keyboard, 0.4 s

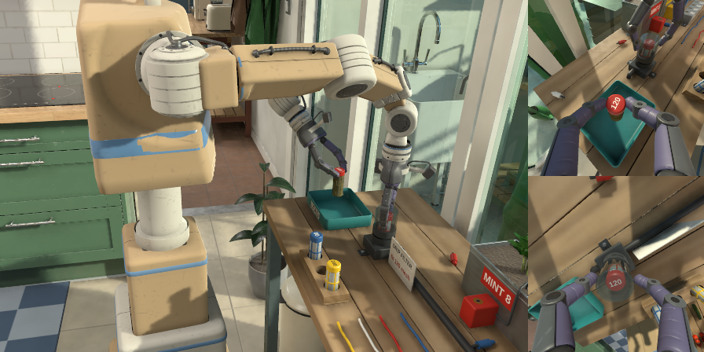R 296 570 987, 0 100 0, -40 0 -92, 54, tips 0 -36 146, 0 35 146. L 207 543 1166, 61 66 -44, -58 0 -81, 24, tips 0 20 146, 0 -20 146. Base. Camera 671, 1 44 90, 100 -2 0

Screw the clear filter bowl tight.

R> q51 L> x15
